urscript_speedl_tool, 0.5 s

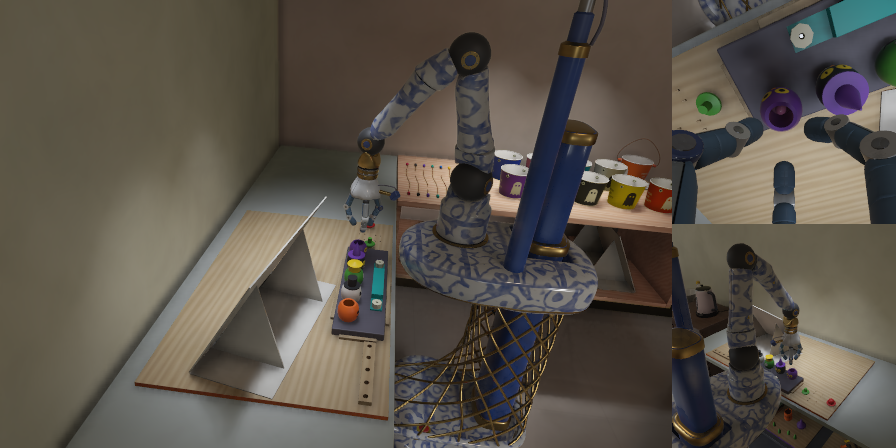R 113 640 1213, -1 100 -1, -86 -1 -52, 37, tips 0 -27 146, 23 13 146, -23 13 146. Base. Camera 787, 3 47 88, 100 -6 0

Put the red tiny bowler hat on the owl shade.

speedl(in_tool([-0.169, -0.154, 0.016, 0.01, 0.00, 0.00]), a=5)
rq_move(187)
set_thumb([0.000, 0.000, 0.000])
set_index([0.000, 0.000, 0.000])
set_middle([0.000, 0.000, 0.000])
set_base([0.000, 0.000, 0.000])
